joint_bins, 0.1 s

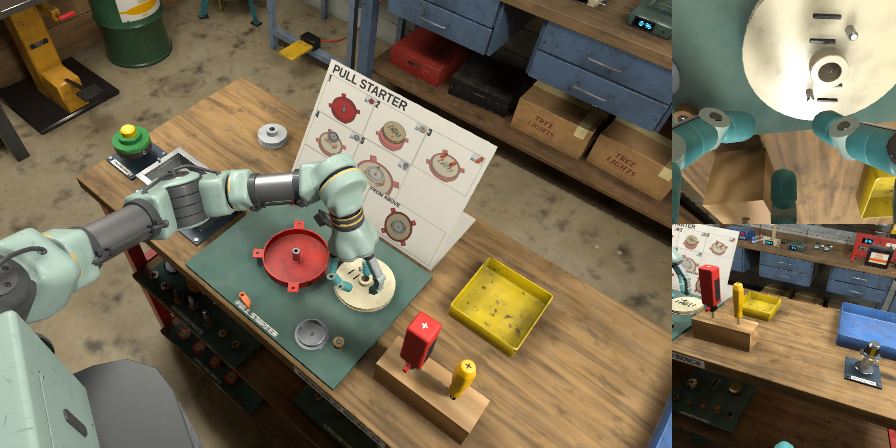R joints -23 36 67 126 -89 88 -131, 314 -410 311, 79 60 -12, 52 -76 -38, 142, tips 0 -82 147, 71 41 147, -71 41 147. L joints 56 36 -48 84 -145 110 44, 572 216 90, 10 -30 -95, 72 68 -14, 42, tips 0 29 146, 25 -15 146, -25 -15 146. Torso joints 449. Base. Camera 251 -227 950, 31 54 -78, 88 -47 3

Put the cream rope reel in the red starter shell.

128 128 128 128 128 128 128 255 128 128 128 128 128 128 128 128 128 129 129 125 129 127 123 141 75 128 128 128 128 128 128 128 128 128 128 128 128 128
